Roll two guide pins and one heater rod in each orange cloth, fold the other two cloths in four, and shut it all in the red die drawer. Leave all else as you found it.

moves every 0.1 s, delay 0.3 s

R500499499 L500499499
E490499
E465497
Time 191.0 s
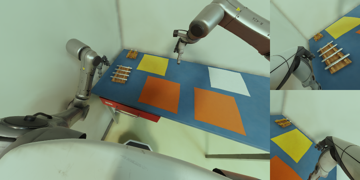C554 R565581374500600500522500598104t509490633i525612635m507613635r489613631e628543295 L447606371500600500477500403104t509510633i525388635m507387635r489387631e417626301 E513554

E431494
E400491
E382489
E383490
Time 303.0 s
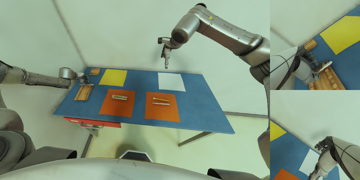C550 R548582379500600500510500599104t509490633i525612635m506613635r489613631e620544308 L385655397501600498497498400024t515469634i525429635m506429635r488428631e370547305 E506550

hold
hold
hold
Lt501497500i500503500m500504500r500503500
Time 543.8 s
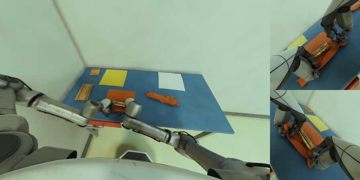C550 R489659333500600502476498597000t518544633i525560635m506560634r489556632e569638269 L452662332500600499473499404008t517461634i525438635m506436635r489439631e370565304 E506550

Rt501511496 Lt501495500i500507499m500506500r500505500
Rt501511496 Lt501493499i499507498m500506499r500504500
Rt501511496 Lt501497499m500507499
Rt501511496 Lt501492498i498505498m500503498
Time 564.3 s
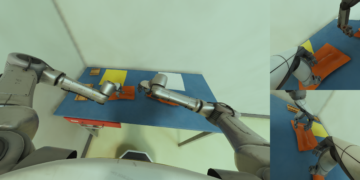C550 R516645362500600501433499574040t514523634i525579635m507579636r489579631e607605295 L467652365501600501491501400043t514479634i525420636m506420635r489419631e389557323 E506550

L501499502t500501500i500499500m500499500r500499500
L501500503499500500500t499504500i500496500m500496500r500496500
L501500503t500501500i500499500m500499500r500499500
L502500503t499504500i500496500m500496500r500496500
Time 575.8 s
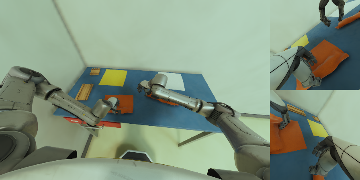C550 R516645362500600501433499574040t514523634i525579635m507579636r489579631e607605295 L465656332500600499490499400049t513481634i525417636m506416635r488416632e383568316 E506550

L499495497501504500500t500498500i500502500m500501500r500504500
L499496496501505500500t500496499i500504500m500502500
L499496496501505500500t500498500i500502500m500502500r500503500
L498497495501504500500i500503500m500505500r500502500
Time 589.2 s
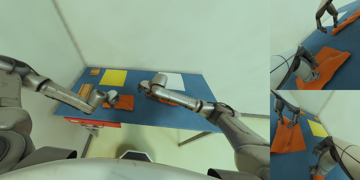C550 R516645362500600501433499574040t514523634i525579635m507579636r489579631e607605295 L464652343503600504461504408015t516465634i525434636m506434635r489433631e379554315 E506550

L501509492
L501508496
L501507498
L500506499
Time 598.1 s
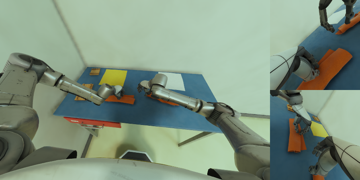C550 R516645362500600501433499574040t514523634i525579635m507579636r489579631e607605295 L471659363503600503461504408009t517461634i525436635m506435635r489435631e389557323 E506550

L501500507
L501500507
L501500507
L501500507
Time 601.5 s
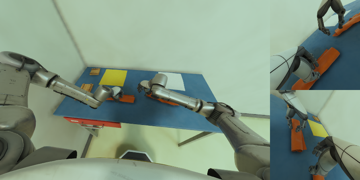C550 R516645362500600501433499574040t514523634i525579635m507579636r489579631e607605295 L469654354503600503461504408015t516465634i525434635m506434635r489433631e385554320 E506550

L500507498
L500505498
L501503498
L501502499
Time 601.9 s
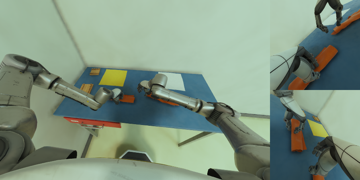C550 R516645362500600501433499574040t514523634i525579635m507579636r489579631e607605295 L469658353503600503461504408015t516465634i525434635m506434635r489433631e386557320 E506550

L501501500
L501500502
L501500504m500498501
L501500505m500497501
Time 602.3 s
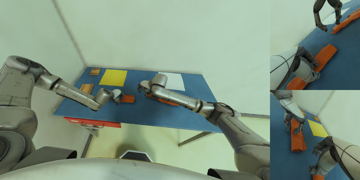C550 R516645362500600501433499574040t514523634i525579635m507579636r489579631e607605295 L469659353503600503461504408015t516465634i525434635m506435635r489433631e386559320 E506550

L501500506
L501500507m500496501
L501500508m500496502
L501500509i500499501
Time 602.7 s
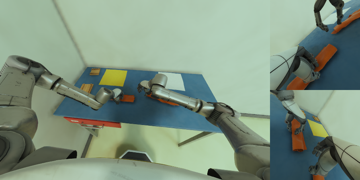C550 R516645362500600501433499574040t514523634i525579635m507579636r489579631e607605295 L470659356503600503461504408014t516465634i525434635m506436634r489433631e387559321 E506550

L501501510m500497502
L501501509i500499501
L501501509i500498501
L501501509500500501500m501497501e508497506
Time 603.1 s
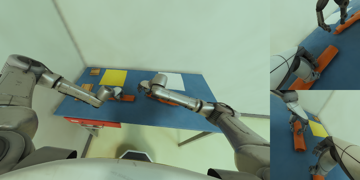C550 R516645362500600501433499574040t514523634i525579635m507579636r489579631e607605295 L470659360503600504461504408015t516465634i525435635m506434635r489433631e388558322 E506550

L501501509
L501502508i500498500
L501502508i500498500
L501502507
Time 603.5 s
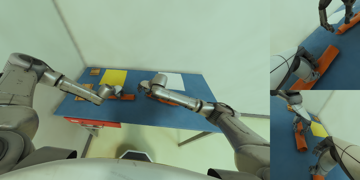C550 R516645362500600501433499574040t514523634i525579635m507579636r489579631e607605295 L470658363502600504460504408015t516465634i525435636m507433636r489433631e389557323 E506550

L500502507
L500502507
L501502507t500499500m500499501
L501502507m499500501
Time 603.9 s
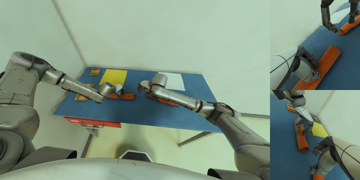C550 R516645362500600501433499574040t514523634i525579635m507579636r489579631e607605295 L471658367502600504460504408016t516466634i525434635m507433635r489433631e391557324 E506550

L501502507i500498500
L501502507t500498500m499501500
L500502507
L500502507i500501500m500501499
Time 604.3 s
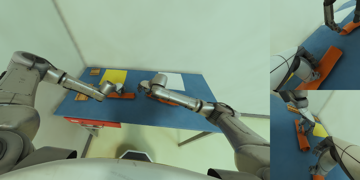C550 R516645362500600501433499574040t514523634i525579635m507579636r489579631e607605295 L471658370502600503460504408017t516466635i525433636m507432636r489433631e392556325 E506550

L501503507
L501503507e507502504
L501502507
L501502506
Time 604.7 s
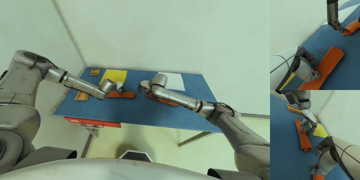C550 R516645362500600501433499574040t514523634i525579635m507579636r489579631e607605295 L471658374502600503460504408015t516464634i525433635m506433636r489433631e393556325 E506550

L501502503t500501500
L500502500
Lt500502500
hold
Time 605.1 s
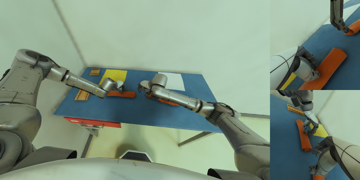C550 R516645362500600501433499574040t514523634i525579635m507579636r489579631e607605295 L472659377502600503460504408014t516463634i525433635m506433636r489433631e395555327 E506550

R502499498500501500500t500502500i500498500m500498500r500499500 L500501499t499503500
R511498496500504500500 L500497499t499504500
R521497494500508500500t500503500m500498500 L500492499r500499500
R527497492500510500500t500503500i500498500r500498500 L500488498
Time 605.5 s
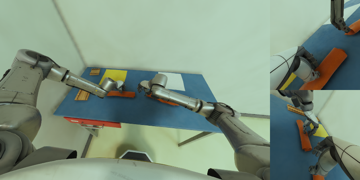C550 R516645362500600501433499574040t514523634i525579635m507579636r489579631e607605295 L472659377502600503460504408014t516463634i525433635m506433636r489433631e395556327 E506550

R527497492500510500500t501508498i500496499m500497499r500496500 L500487498i500499500m500499500
R525498492500510500500t500501500i500499500m500499500r500498500 L500488498t500500501
R523499493500511500500t500504499i500498499m500498499r500496500 L501488499500501500500i500498500m500498500r500498500
R523499493500511499500t500498500i500500501m500499500r500499500 L503488500499503500500
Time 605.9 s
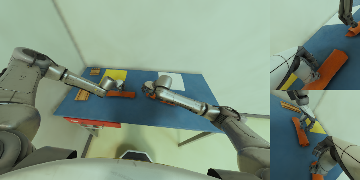C550 R525644359500600501442499581034t515526634i525576635m507577636r489577631e612606290 L471655377502600503460504408018t516467634i525433635m506433636r489432631e394553326 E506550

R523499493500510499500t500502500i500496500m500496500r500497500 L506488500499506501500t500501500i500498500m500498500e507485505
R521500493500510500500i500499500m500499500 L513488499499509501500t500502500i500498500m500498500r500498500e511484507
R521501492500510500500t500499501i500499500r500499500 L522487498498510501500t500501500i500499500m500499500r500499500e518484510
R521501492501510500500t500501500i500498500m500497500r500498500 L529487498498511501500t500503500i500497500m500497500r500497500e523485512
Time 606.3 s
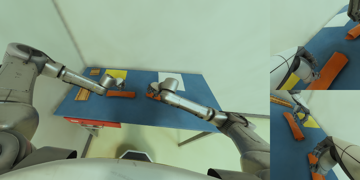C550 R535644357500600501456499590029t515529633i525574635m507574635r489574631e617608283 L472651377502600503458503409019t516467635i525432635m506432636r489431631e393549326 E506550

R522502492501510500500i500499500m500499500r500497500 L532488498499512501500t500501500i500499500m500499500r500499500e527485513
R522503492501510500500t500507498i500496499m500497499 L531492498499512501500t499504500i500496500m500496500r500496500e527489512
R521504493502510500500t500502500i500498500m500499500 L529494498498511501500t500501500i500499500m500499500r500499500
R519506492502510500500t500499500i500501500m500501500r500498500 L526497497499510501500t499504500i500497500m500497500r500497500
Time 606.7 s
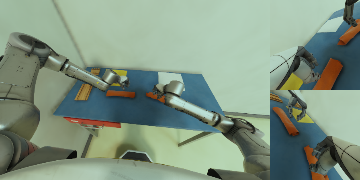C550 R544644354500600502470498595026t515529634i525572635m507572635r489572631e621609276 L482646377501600500444501417024t515469635i525429635m506429636r489428631e400542330 E506550

R517506493502510500500t500501500i500499500m500500501r500497500 L524498496500509500500t500500499i501500500m501500500r500500499
R513506494501510500500t500499501i500500501r500499500 L522500495500509500500t499503500i500497500m500497500r500497500
R509507495501510500500t500502501i500496501m500496501r500499500 L521500494500510500500t500500499i500499500m500499500r500499500
R506507496501508499500t500500501i500499500m500498500 L521500494500510500500t499504500i500496500m500496500r500496500
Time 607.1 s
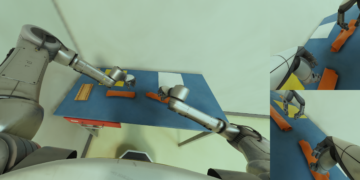C550 R553646351499600504484496599023t516532634i525570635m507571635r489569631e624612268 L494644376499600498431498427029t515472635i525427635m506427636r488426632e410538334 E506550

R503507497501505499500t500506499i500496499m500497499 L521501494500509500500t500501500i500499500m500499500r500499500
R501508497500503500500t500501500i500499500m500498500 L521501493500509500500t499504500i500497500m500497500r500497500
R501509497t500504499i500497500m500498500 L519502493500509499500
R500505498500501500500t500507498i499495499m500498499 L511501495500506499500i500498500
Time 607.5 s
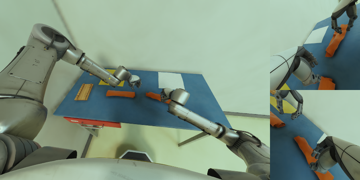C550 R557650350500600506498494600018t516533634i525567635m507568635r489567631e623616263 L505644374499600498421498439035t514475634i525423635m507423636r488423631e420538337 E506550

Rt500499500i500500499m500499500 L503500497
R499499499t500498501i500502500
hold
hold
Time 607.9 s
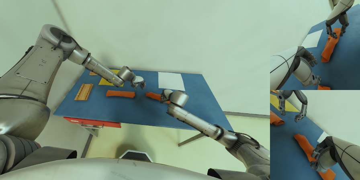C550 R557652349500600505500495600010t517539633i524563635m507566635r489567631e622618261 L510645372499600498416499446039t514477634i525422635m506422636r488421631e423539338 E506550

hold
R499499500
hold
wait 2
R506500497
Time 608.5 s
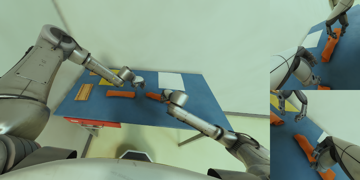C550 R557652350500600505500495600015t516535634i525566635m507566635r489567631e622618262 L510645372500600498416499446039t514477634i525421635m506422636r488421631e423539338 E506550

R512503496e509493494
R513504496
R510505496
R506505497
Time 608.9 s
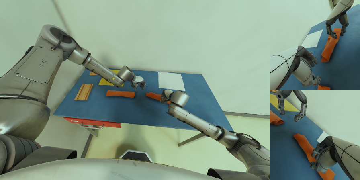C550 R559653349500600505500495600015t516535634i525566635m507566635r489567631e623617261 L510645372500600498416499446039t514477634i525421635m506422636r488421631e424539338 E506550

R502506498
R500506499
R499507499
R499505499
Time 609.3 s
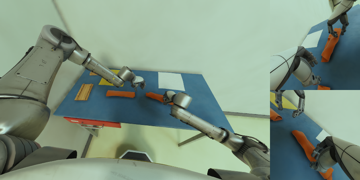C550 R563655348500600505500495600015t516535634i525566635m507566635r489567631e626616258 L510645372500600498416499446039t514477634i525421635m506422636r488421631e423539338 E506550

R500503499
R500501499
R501501500m500501500
R501500502
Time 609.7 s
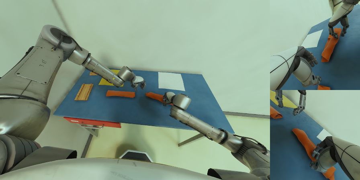C550 R563658348500600505500495600015t516535634i525566635m507566635r489567631e625617256 L510645372500600498416499446039t514477634i525421635m506422636r488421631e423539338 E506550

R501500504m500502501
R501500506m500503501
R501500507
R501499507m500503501
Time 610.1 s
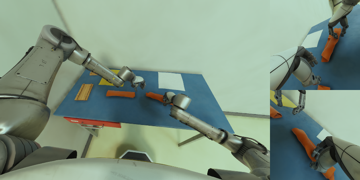C550 R564659349500600505500495600014t516535634i525566635m507565634r489567631e625617257 L510645372500600498416499446039t514477634i525421635m506422636r488421631e423539338 E506550

R500499508
R501499509m500503502
R501499510
R501499509
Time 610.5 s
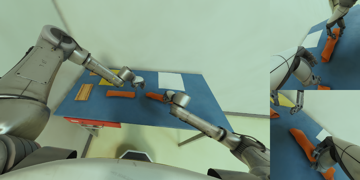C550 R564659352500600505500495600015t516535634i525566635m506566635r489567631e625616259 L510645372500600498416499446039t514477634i525421635m506422636r488421631e423539338 E506550

R501500508
R501500508
R501499508
R501499508
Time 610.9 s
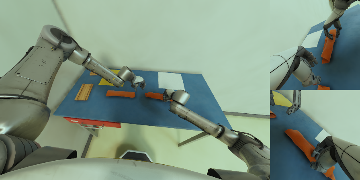C550 R565659356500600505500495600015t516535634i525566635m506566635r489567631e624616261 L510645372500600498416499446039t514477634i525421635m506422636r488421631e423539338 E506550

R501500507
R501500507
R501500507i501502501
R501500507
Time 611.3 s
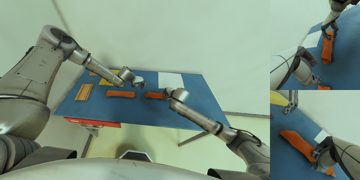C550 R565659360500600505500495600015t516535634i525565635m506567636r489567631e623615264 L510645372500600498416499446039t514477634i525421635m506422636r488421631e423539338 E506550

R500500506m500501500
R501500506
R501500507i500503501
R501500507i500504501e499496509
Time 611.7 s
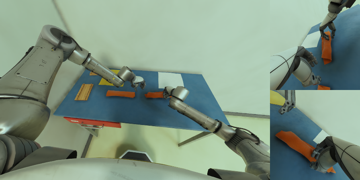C550 R566659363500600505499495600015t516535634i525565635m506567636r489567631e622615266 L510645372500600498416499446039t514477634i525421635m506422636r488421631e423539338 E506550

R501499507
R501499507m500499500
R501500507i500504501
R501500506
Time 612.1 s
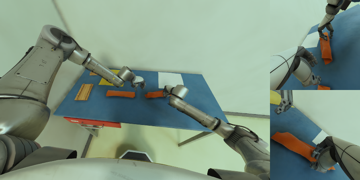C550 R567659367500600505499495600015t516535634i525565635m506568636r489567631e622614268 L510645372500600498416499446039t514477634i525421635m506422636r488421631e423539338 E506550

R501499506
R501499504
hold
Ri501503501
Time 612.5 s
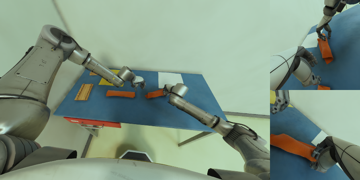C550 R567659370500600505500495600015t516535634i524566635m506567636r489567631e622613270 L510645372500600498416499446039t514477634i525421635m506422636r488421631e423539338 E506550

hold
hold
hold
Ri500501501
Ri500501500
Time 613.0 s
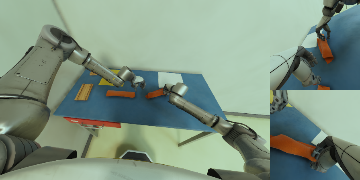C550 R567658370500600505500495600016t516535634i525567636m506567636r489567631e621613271 L510645372500600498416499446039t514477634i525421635m506422636r488421631e423539338 E506550

hold
R499500499
hold
hold
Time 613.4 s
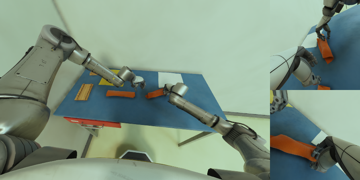C550 R567658370500600505500495600016t516535634i525567636m506567636r489567631e621613271 L510645372500600498416499446039t514477634i525421635m506422636r488421631e423539338 E506550

hold
Ri500501500
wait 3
R499494499t500498500i500502501m500501500r500501500
R500489499
R500486499t500497500i500502500m500502500r500503500
R500488499t500499500i500500499m500501500r500501500
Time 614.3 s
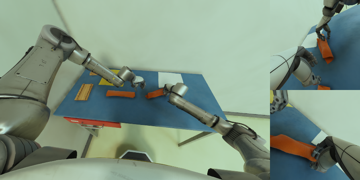C550 R567659370500600505500495600016t516535634i525567635m506567636r489567631e621613271 L510645372500600498416499446039t514477634i525421635m506422636r488421631e423539338 E506550

R499490499t500497500i500502500m500503500r500503500
R499492499t500499500i500501500m500501500r500501500
R499494500500498500500t499496500i500504500m500504500r500504500
R498496501499496500500t500499500i500500499m500500499r500501500
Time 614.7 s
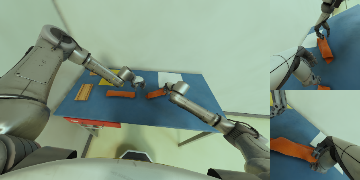C550 R567654370500600505500495600020t516533634i525569636m506569636r489569631e622611272 L510645372500600498416499446039t514477634i525421635m506422636r488421631e423539338 E506550

R497497502499496500500t499496500i500503500m500504500r500503500
R496497503499496499500t500499500i500501500m500501500r500501500
R496497503499496499500t499496500i500504500m500504500r500504500
R496497503499496500500t500499500i500501500m500501500r500501500
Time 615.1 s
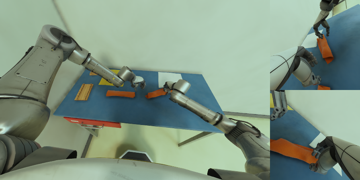C550 R567652371500600505497495600026t515530634i525571635m507571636r489572631e623610273 L510645372500600498416499446039t514477634i525421635m506422636r488421631e423539338 E506550

R495497503499496500500t499496500i500504500m500504500r500504500
R495497503499496500500t500499500i500501500m500501500r500501500
R495498503499496500500t499496500i500504500m500504500r500504500
R495498503499496500500t500499500i500501500m500501500r500501500
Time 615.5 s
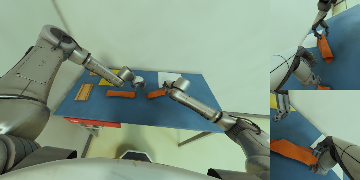C550 R566651372500600503491497600031t515527634i525574635m507574635r489575631e623608275 L510645372500600498416499446039t514477634i525421635m506422636r488421631e423539338 E506550

R496498503499496500500t499496500i500504500m500504500r500503500
R497499502499497500500t500499500i500501500m500501500r500501500
R497500501499497500500t499496500i500504500m500504500r500504500
R497499501500497500500t500499500i500501500m500501500r500501500
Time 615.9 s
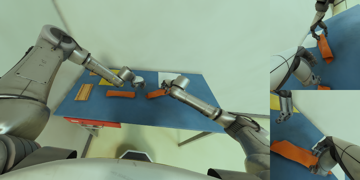C550 R564651374500600501485499599037t514524634i525577635m507577635r489578631e623606278 L510645372500600498416499446039t514477634i525421635m506422636r488421631e423539338 E506550

R497500501t499496500i500504500m500503500r500504500
R498501501500498500500t500499500i500501500m500500499r500501500
R498501501500497500500t499496500i500504500m500504500r500504500
R498501500t500500499i500501500m500501500r500501500
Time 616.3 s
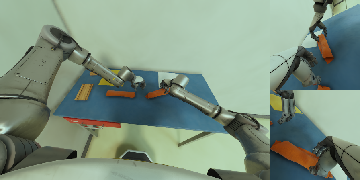C550 R563651375500600500480500598043t514521634i525580635m507580636r489581631e622605280 L510645372500600498416499446039t514477634i525421635m506422636r488421631e423539338 E506550

R498502500500498500500t499496499i500503500m500504500r500503500
R498502500500497500500t500499500i500501500m500501500r500501500
R498502500t499496500i500504500m500504500r500504500
R498502500500498500500t500499500i500501500m500501500r500501500
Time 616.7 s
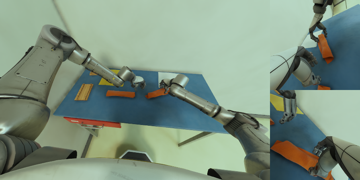C550 R562652376501600500477500597048t513519634i525583635m507583635r489584631e622605280 L510645372500600498416499446039t514477634i525421635m506422636r488421631e423539338 E506550

R499503499500498500500t499496500i500504500m500505500r500504500
R499503499t499493500i500507500m500507500r500507500
R500504499500499500500
R499504499
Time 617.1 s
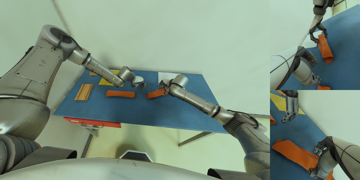C550 R561653376500600500473500596054t513516634i525586635m507586635r489587631e622604281 L510645372500600498416499446039t514477634i525421635m506422636r488421631e423539338 E506550

R499506499
R499507499
R499507499
R499507499
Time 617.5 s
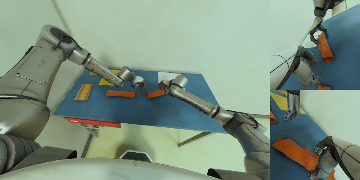C550 R561655376500600500472500596067t512510634i525592635m507592635r489593631e622605281 L510645372500600498416499446039t514477634i525421635m506422636r488421631e423539338 E506550

R500508499
R500508499
R499505498
hold
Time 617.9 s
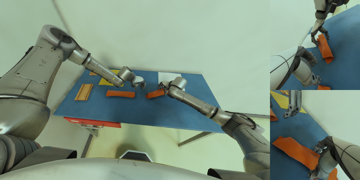C550 R561659376500600500472500596067t512509634i525593635m507593635r489593631e621607280 L510645372500600498416499446039t514477634i525421635m506422636r488421631e423539338 E506550

hold
R500499499t500503500i500498500m500498500r500498500
Ri500499500m500499500r500497500
Rt500508500i500496500m500498500
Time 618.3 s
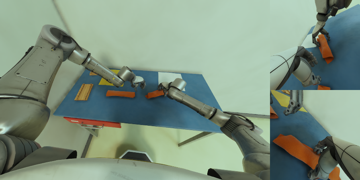C550 R561661376500600500472500596067t512509634i525593635m507593635r489593631e620608279 L510645372500600498416499446039t514477634i525421635m506422636r488421631e423539338 E506550

Rt500501500i500499500m499500500
Rt500504500i500497500m500498500r500496500
Rt500500499r500499500
Rt500499500i500499500m500499500r500497500
Rt500504500i500497500m500499500
